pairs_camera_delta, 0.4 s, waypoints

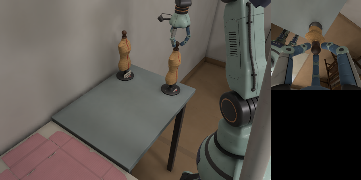R 203 -232 1058, -1 78 62, 62 -48 62, 32, tips 0 -24 146, 21 12 147, -20 12 146. Base. Camera 1576, 1 -79 -61

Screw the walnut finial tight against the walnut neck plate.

position x=+0 y=-1 z=+0 rotation rx=+0.6 ry=-36.7 rz=-29.4 grip=-1 thumb thumb_x=+0 thumb_y=+1 thumb_z=+0 index index_x=-1 index_y=+0 index_z=+0 middle middle_x=+0 middle_y=+0 middle_z=+0 | base forward=-1 left=+0 turn_left=+0.0
